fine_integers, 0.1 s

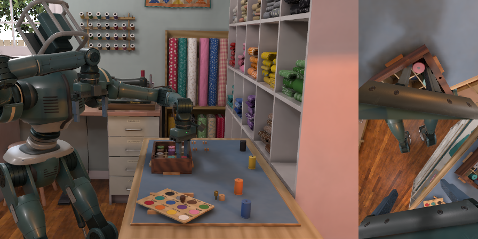R 350 -39 267, 0 0 -100, 0 100 0, 110. L 492 300 69, -1 0 -100, -5 -100 0, 33. Base. Camera 1464 -849 560, -64 74 -22, 75 66 1
35049,-3872,26698,12,31412,15,11000,49243,30048,6915,-31393,758,99,3276,0,0,0

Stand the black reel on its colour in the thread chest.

35058,-3889,26707,10,31410,18,11000,49244,30049,9315,-31399,759,105,3276,22,-12,0
